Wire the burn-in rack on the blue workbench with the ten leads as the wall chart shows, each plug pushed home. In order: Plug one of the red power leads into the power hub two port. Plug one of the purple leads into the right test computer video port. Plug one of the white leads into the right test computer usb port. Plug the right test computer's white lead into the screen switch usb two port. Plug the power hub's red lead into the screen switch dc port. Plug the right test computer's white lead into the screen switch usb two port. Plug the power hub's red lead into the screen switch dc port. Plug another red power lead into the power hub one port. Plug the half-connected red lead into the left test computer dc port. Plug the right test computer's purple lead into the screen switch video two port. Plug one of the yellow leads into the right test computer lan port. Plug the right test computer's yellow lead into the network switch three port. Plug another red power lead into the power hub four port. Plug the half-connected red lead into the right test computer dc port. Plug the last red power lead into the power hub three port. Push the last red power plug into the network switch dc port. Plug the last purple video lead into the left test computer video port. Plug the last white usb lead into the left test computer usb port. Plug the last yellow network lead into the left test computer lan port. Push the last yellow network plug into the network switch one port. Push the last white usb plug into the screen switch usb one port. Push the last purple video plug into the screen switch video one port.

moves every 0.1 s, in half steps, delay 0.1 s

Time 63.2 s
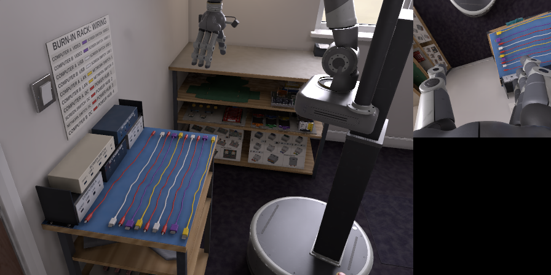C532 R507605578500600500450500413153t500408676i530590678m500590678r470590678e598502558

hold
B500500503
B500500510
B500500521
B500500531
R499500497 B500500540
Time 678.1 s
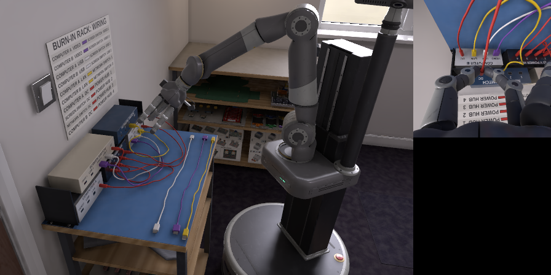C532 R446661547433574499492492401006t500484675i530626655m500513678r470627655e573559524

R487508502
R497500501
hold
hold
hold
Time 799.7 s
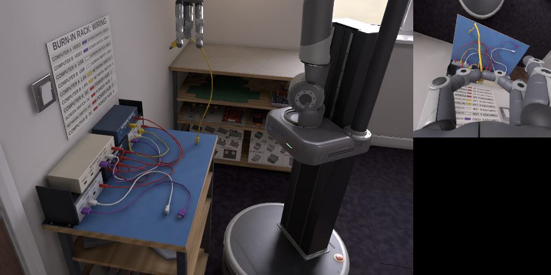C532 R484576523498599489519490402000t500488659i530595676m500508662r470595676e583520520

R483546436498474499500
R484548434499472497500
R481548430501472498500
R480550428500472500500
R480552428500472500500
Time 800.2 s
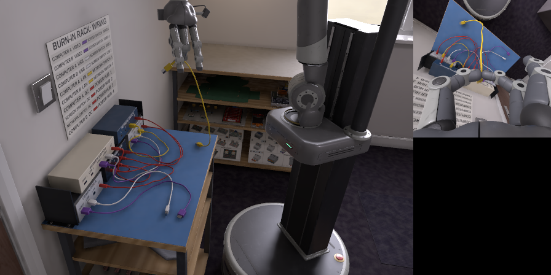C532 R479590504503599490544490411000t500488659i530595676m500508662r470595676e576521519

R478552427500472500500
R476552427500474500500e453510503
R476552425500474500500
R476552427500474500500
R476550425500474500500
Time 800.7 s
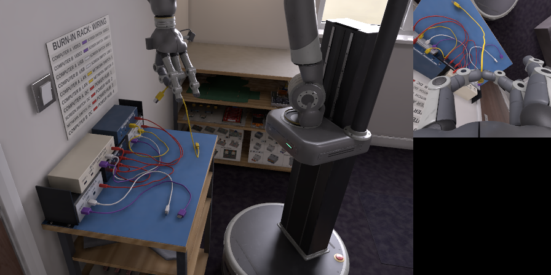C532 R473604483507599492565490425000t500488659i530595676m500508662r470595676e562524519

R474550426500474500500
R472548425500476500500
R470548425499478502500
R470546425499478502500
R470546425499478502500
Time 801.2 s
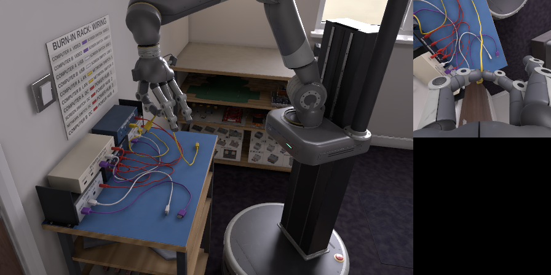C532 R465618462509599495581489442000t500488659i530595676m500508662r470595676e544532514

R468546424499478502500
R468546424497478501500
R469544429497480501500
R471540436499482502500
R477530448499484502500
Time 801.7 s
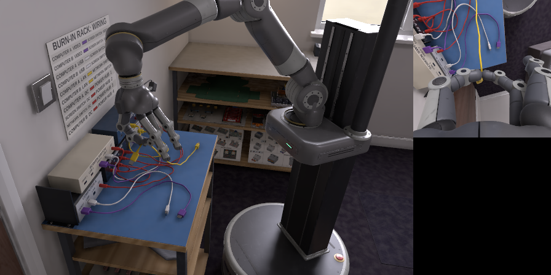C532 R457630442510599496591489459000t500488659i530595676m500508662r470595676e528545503

R485520463499490502500
R491510482
R497502495499498502500
hold
R501498503497500501500
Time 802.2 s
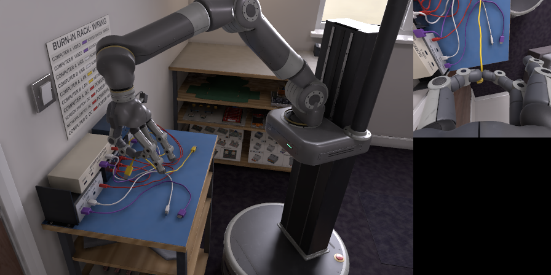C532 R455633437510599497593490464000t500488659i530595676m500508662r470595676e524549500

R499500502
hold
hold
R500506500m500489493e501508498
R500518500e501520498
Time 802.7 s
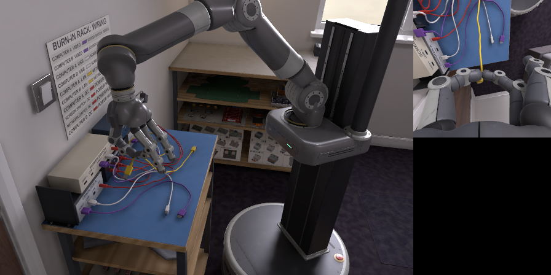C532 R455635437509599496593490464000t500488659i530595676m500508662r470595676e525549501

R500532500e498532499
R500542500e498540499
R500550500e498544499
R500552500e498544499
R502546501e498542499
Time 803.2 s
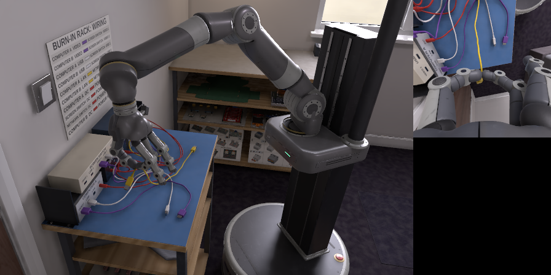C532 R454647437510599496593490464000t500488659i530595676m500508662r470595676e524559500

R502540501e500542500
R500540500e500542500
R500542500e498542499
R500542500e498542499
R499538502e500542500
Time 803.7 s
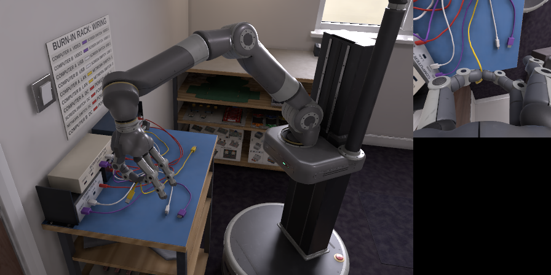C532 R455659437510599496593490464000t500488659i530595676m500508662r470595676e524571501

R500540500e500542500
R500542500e498542499
R500542500e498542499
R500536500e501540498
R502526501e503538499
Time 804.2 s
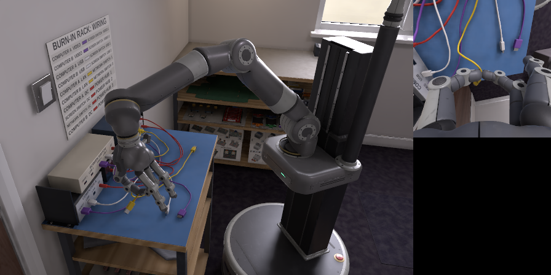C532 R455669437510599496593490464000t500488659i530595676m500508662r470595676e524583501

R502514501e503524499
Re500508500
hold
hold
hold
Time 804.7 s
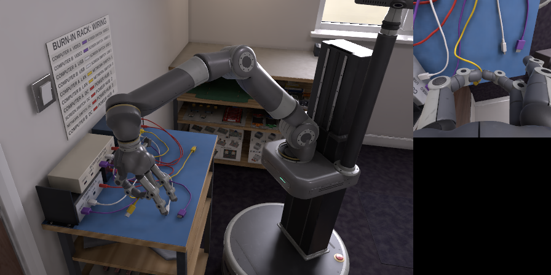C532 R455671437509599496593490464000t500488659i530595676m500508662r470595676e525586501

hold
R498516487501490498500
R494534473499480496500
R492550460499474496500
R492552455499474497500
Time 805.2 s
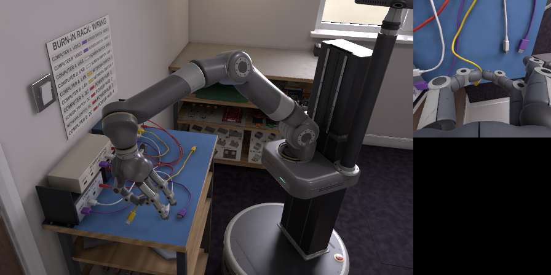C532 R454677432512599497596487476000t500488659i530595676m500508662r470595676e520592497

R493548451499482497500
R492540455
R493526464
R497516472
R499506485
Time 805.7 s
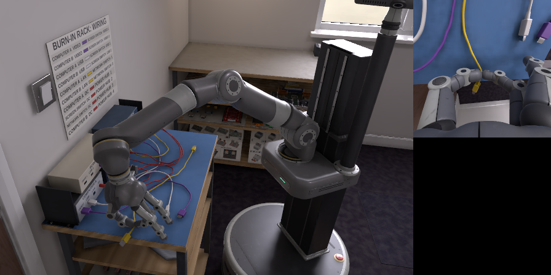C532 R452686421514599498598486484000t500488659i530595676m500508662r470595676e515602488

R499502496
hold
hold
hold
Rt500505496i500503499m500491494r500503499
Rt500500497i500514493m500498496r500514493
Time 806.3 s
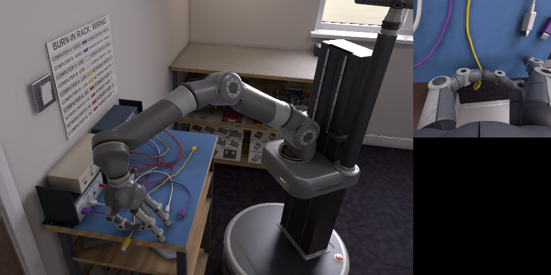C532 R452687421514599498598486484000t500488659i530595676m500508662r470595676e515603488

Rt500495498i500517491m500506498r500521487
Rt500493499i500520487m500509499r500523484
Rt500493500i500516489m500510500r500517487
Ri500513490m500505500r500511492
Rt500498500r500504497
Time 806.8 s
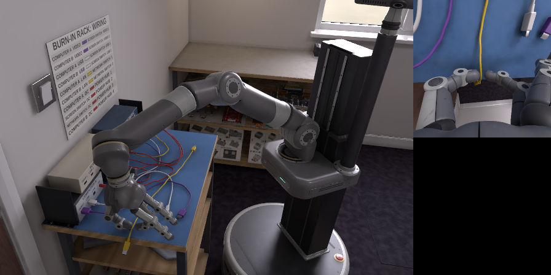C532 R452687421514599498598486484014t500481658i530621660m500518660r470623658e515602488

Rr500501499
R500488500
R499468497
R495456484502500507500r500503497
R490458461503500516500r500503497
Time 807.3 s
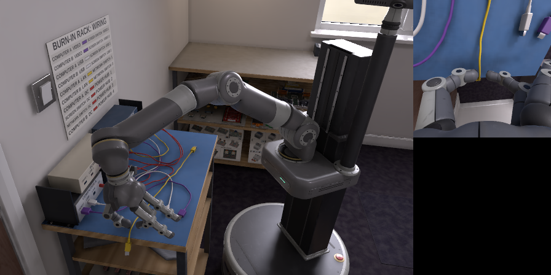C532 R451682420513599498598487484015t500480657i530624658m500518660r470619662e516601486

R487466451503500518500r500503497
R489476458503500516500r500503497
R492486474503500511500r500503497
R496494486
hold
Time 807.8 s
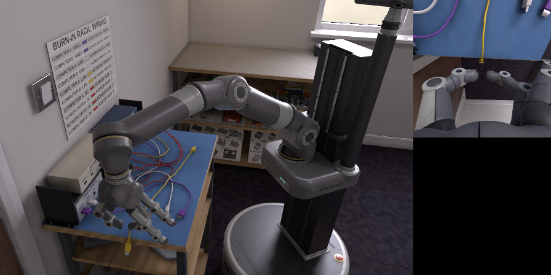C532 R449675410500600500599500484015t500480657i530624658m500518660r470616664e519603479

R499500502
Rr500506495
Rt500498503m500503503r500505496
Rt500483515m500518514r500505496
Rt500459522m500544521r500505496
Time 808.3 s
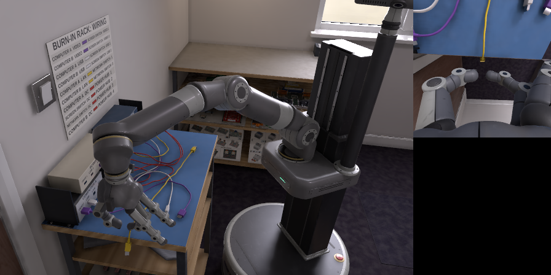C532 R448675410500600500599500484018t500479659i530624658m500520662r470618663e519602479

Rt500441516m500559515r500505496
Rt500444504m500552503r500505496
Rm500531497
Rt500481496
Rt500493498
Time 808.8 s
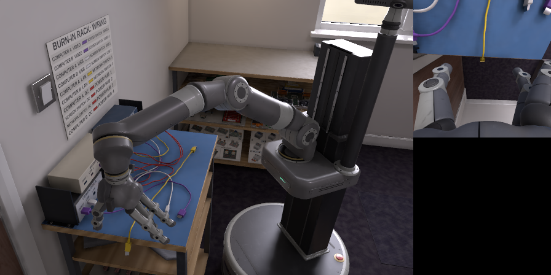C532 R448675410500600500599500484153t500412677i530624658m500588679r470624658e519602479

hold
Rt500508500m500492500
R501502498502498501500t500511500m500488500
R501506498504498501500t500510499m500489499
R501506498504500499500t500509499m500490499
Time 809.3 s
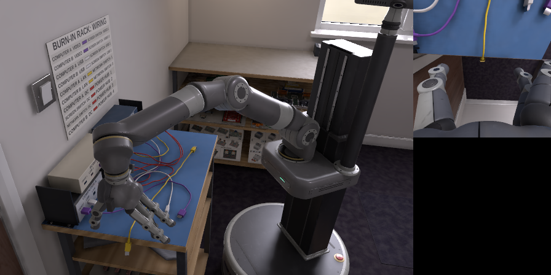C532 R449675410500600501599500485140t500417677i530624658m500580679r470625657e519603478

R501506498504500499500t500507499m500489499
R499508496504498499500t500507500m500488500
R501508496506498500500t500507500m500488500
R501508498506498500500t500507500m500487501
R501508496506498500500t500508499m500488500
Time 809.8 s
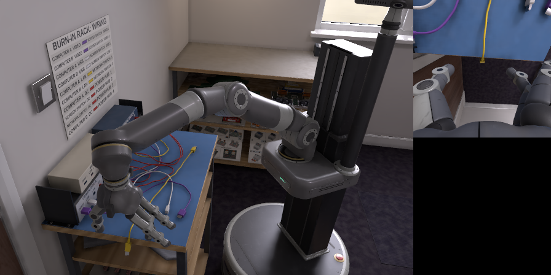C532 R449677409500600506599501486112t500427676i530624658m500563678r470625657e519607474

R501510496506498500500t500508500m500488500
R501512496508498501500t500509500m500488500
R499510497508498501500t500509500m500488500
R499512496508498501500t500510500m500488500
R500512494508498501500t500510500m500488500
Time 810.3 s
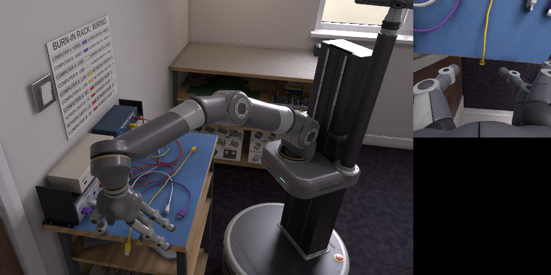C532 R449680408500599513599502488082t500439676i530624658m500544678r470625657e519612468

R501510496508498501500t500510500m500488500
R501510496509498499500t500509500m500488500
R501510498508498501500t500511500m500488500
R502510494506498500500t500512500m500495500
R501508498506498500500t500512500m500495500
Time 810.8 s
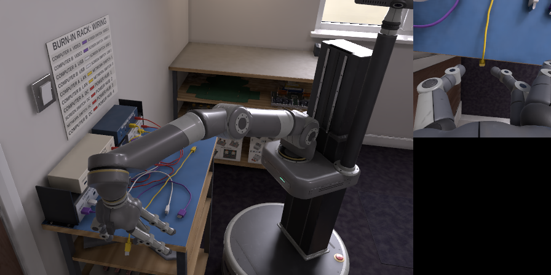C532 R449683407499598520599503490050t500453676i530624658m500526678r470625657e520620462

R501508496506498500500t500512500
R501508498t500513500
R501506498504500501500t500513500
R503506499504498499500t500508498i500499501m500487496r500498502
R503506497504498499500t500503500i500501499m500499500r500500499e494524500
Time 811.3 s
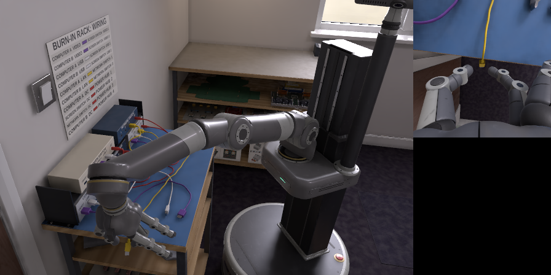C532 R449685407499597524600503491029t500471676i530624658m500523678r470625657e520626458

Rt500503500i500501499m500502501e487516508
R497502503502500501500r500501499
R500502500r500503497e497510503
Rr500503497
Rm500501500r500504496
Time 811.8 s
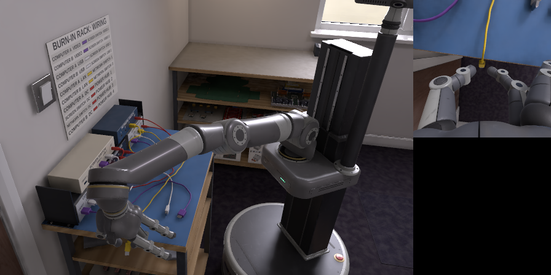C532 R449686406499597526600503493024t500475676i530623658m500522678r470621660e518629459

Rr500503497
Rr500503497
hold
Rr500503497
Rr500503497
Rr500503497
Rr500503497
R499502502r500503497
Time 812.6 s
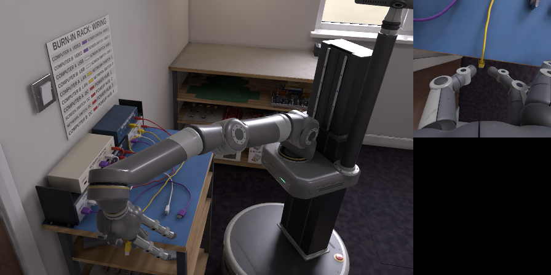C532 R449686406499596526600503493025t500475676i530623658m500523678r470617664e518629459

R497510508502500501500
R497518516r500505496
R498520518r500506495
R499518516
R501510509r500505496
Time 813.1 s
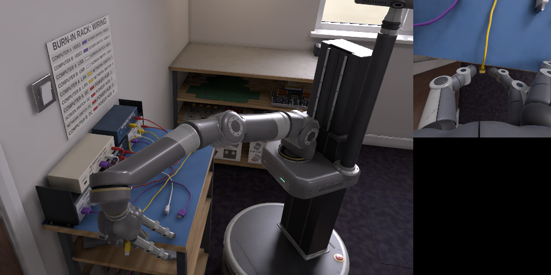C532 R449690410498596527600504493025t500475676i530623658m500523678r470619662e515625465

R501504503r500505496
Rm500501500r500505496
Ri500502498r500503497
Rm500502500
Ri500502497
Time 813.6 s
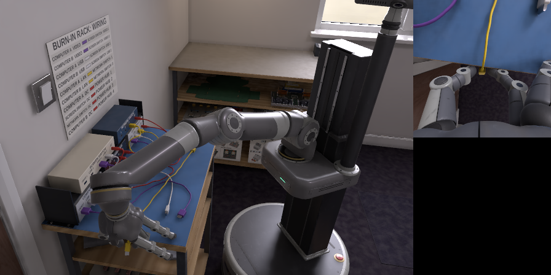C532 R449691410499596527600503492024t500475676i530623658m500522677r470624657e515624466

hold
Ri500503497m500502501
Rt500504500i500503497m500498501
Rt500505500i500502498m500497501
Rt500505500m500496500
Rt500505500m500495500
Rt500505500m500494500
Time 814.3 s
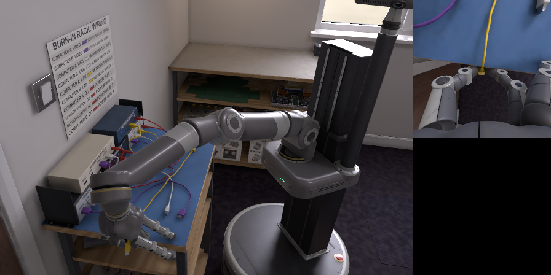C532 R449690410499596527600503492017t500479676i530622659m500520678r470625657e515624466

Rt500505500m500494500
Rt500501500m500498499
Rt500513494i500500499m500478490r500497503
Rt500526486i500497502m500459476r500493506
Rt500535479i500493506m500448463r500493506
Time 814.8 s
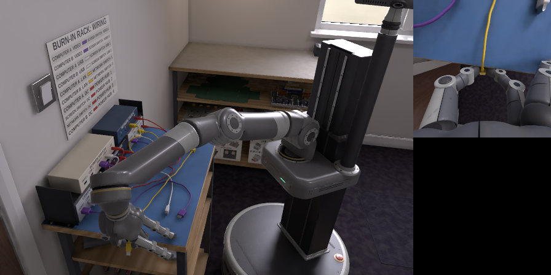C532 R449691410499596527600503492010t500484675i530622660m500516678r470624658e515624466

Ri500491507r500492506
Ri500490508m500448464r500492506
Rr500492506
Ri500492506r500492505
Ri500489508r500492505
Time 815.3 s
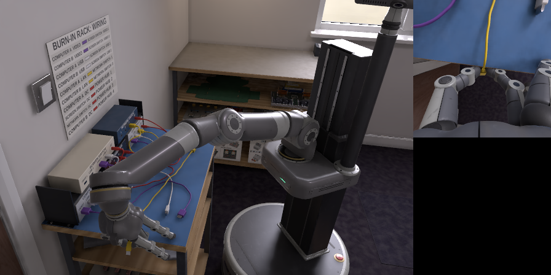C532 R449690410500596527600502492008t500485674i530619662m500516678r470611668e515625465

Ri500506495r500509493
Ri500512489r500519485
Ri500514487
Rt500532481i500514485
Ri500503497
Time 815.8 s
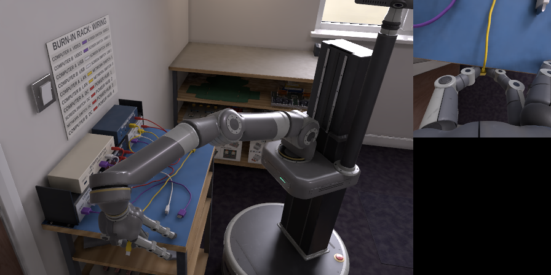C532 R449691410499596527600503492008t500485674i530628654m500516678r470624657e515625466

Ri500497503
Ri500495505
hold
hold
hold
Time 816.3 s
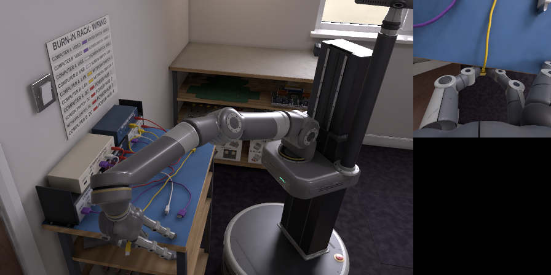C532 R449691410499596527600504492008t500485674i530624657m500516678r470626655e515624466

R499476504494500500500
R500448506487500500500
R499422508480500502500
R501414511477502501500e493434571
R497404520472512501500
